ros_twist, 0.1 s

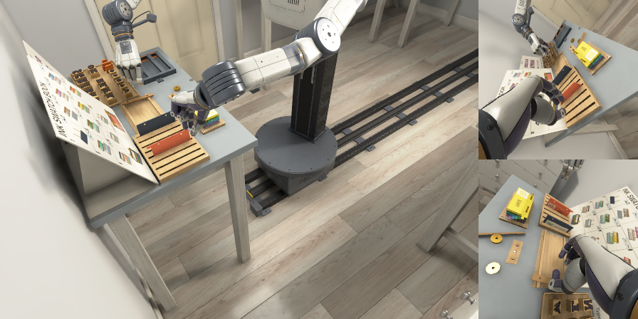R 655 -199 888, -1 1 -100, 53 85 0, 16, tips 17 25 106, 17 67 108, 6 43 74, -10 40 66, -21 39 59. L 732 168 938, 28 -17 -95, 24 97 -10, 13, tips 15 -33 124, 23 -61 125, 7 -61 126, -10 -40 66, -21 -39 59. Base. Camera 1072 717 1467, -46 -51 -72, -69 72 -6

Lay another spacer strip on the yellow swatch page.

right_twist: {linear: {x: 0.029, y: -0.074, z: -0.111}, angular: {x: -0.01, y: -0.04, z: 0.43}}
right_gripper: {position: 0.014}
right_thumb: {thumb_x: 0.000, thumb_y: 0.000, thumb_z: 0.000}
right_index: {index_x: 0.007, index_y: -0.025, index_z: -0.009}
right_middle: {middle_x: 0.000, middle_y: -0.002, middle_z: -0.019}
right_ring: {ring_x: 0.000, ring_y: 0.000, ring_z: 0.000}
right_little: {little_x: -0.001, little_y: 0.000, little_z: -0.010}
left_twist: {linear: {x: 0.000, y: 0.000, z: 0.000}, angular: {x: 0.00, y: 0.00, z: 0.00}}
left_gripper: {position: 0.013}
left_thumb: {thumb_x: 0.000, thumb_y: 0.000, thumb_z: 0.000}
left_index: {index_x: 0.000, index_y: 0.000, index_z: 0.000}
left_middle: {middle_x: 0.000, middle_y: 0.000, middle_z: 0.000}
left_ring: {ring_x: 0.000, ring_y: 0.000, ring_z: 0.000}
left_little: {little_x: 0.000, little_y: 0.000, little_z: 0.000}
cmd_vel: {linear: {x: 0.000, y: 0.000}, angular: {z: 0.00}}
